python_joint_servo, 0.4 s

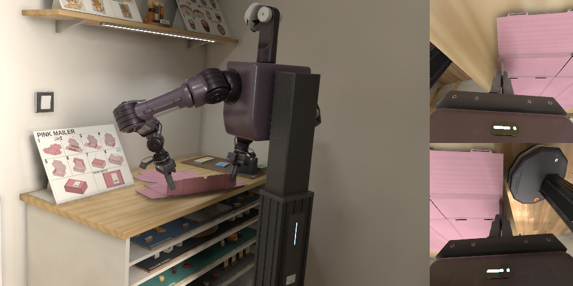R joints 42 55 -65 101 -69 -7 27, 390 -169 50, -9 38 -92, -99 -14 4, 3. L joints 47 56 -71 102 -67 -6 29, 389 165 51, -9 -38 -92, 99 -13 -4, 3. Torso joints 770. Base. Camera -1112 1118 569, 78 -60 -18, -60 -79 7
right.servo_j([0.738, 0.958, -1.132, 1.769, -1.210, -0.122, 0.480])
right.gripper.move(0.003)
left.servo_j([0.818, 0.972, -1.242, 1.787, -1.161, -0.099, 0.514])
left.gripper.move(0.003)
torso.move(0.770)
base.move(0.000, 0.000, 0.000)

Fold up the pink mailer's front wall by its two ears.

right.servo_j([1.085, 0.754, -1.481, 1.634, -1.302, -0.097, -0.045])
right.gripper.move(0.004)
left.servo_j([1.084, 0.752, -1.479, 1.639, -1.301, -0.095, -0.036])
left.gripper.move(0.004)
